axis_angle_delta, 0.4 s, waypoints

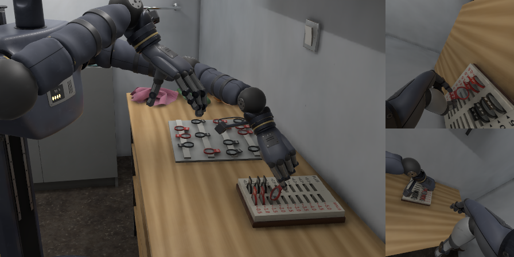R 494 -119 314, 0 0 -100, 100 0 0, 96, tips 15 -12 123, 21 106 124, 4 106 125, -13 107 122, -28 104 102. L 731 25 87, 38 15 -91, -41 91 -2, 9, tips 16 -30 125, 15 -63 125, 6 -44 67, -10 -42 60, -22 -40 54. Base. Camera 782 -933 627, -27 88 -39, 95 30 3

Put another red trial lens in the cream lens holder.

right position: 0.0 0.0 0.0
left position: -0.4 -0.2 -1.0; rotation: 0.85 -0.53 -0.05 0.2; gripper: 0.0; thumb: 0.0 -0.4 -0.1; index: 0.1 0.4 -0.1; middle: 0.0 0.0 -0.1; ring: 0.0 0.0 -0.1; little: 0.1 0.0 -0.1
base: 0.0 0.0 0.0
